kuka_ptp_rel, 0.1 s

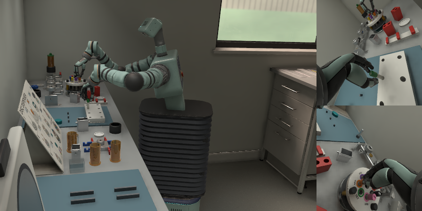R joints 74 22 -14 91 85 -122 47, 615 -53 136, 0 0 -100, 77 64 0, 0, tips 14 34 104, 18 44 105, 3 44 104. L joints 45 97 -26 129 99 -61 40, 473 273 93, 0 0 -100, -86 50 0, 26, tips 12 -20 105, 20 -58 106, 5 -59 105. Torso joints 140. Base. Camera -25 2100 713, 6 -95 -32, -99 -8 6

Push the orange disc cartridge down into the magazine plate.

R: PTP_REL {A1 -0.12, A2 0.01, A3 0.04, A4 -0.11, A5 -0.15, A6 0.20, A7 -0.28}
L: PTP_REL {A1 0.11, A2 -0.15, A3 -0.06, A4 -0.09, A5 0.01, A6 -0.16, A7 0.02}
L: GRIP(25.5)
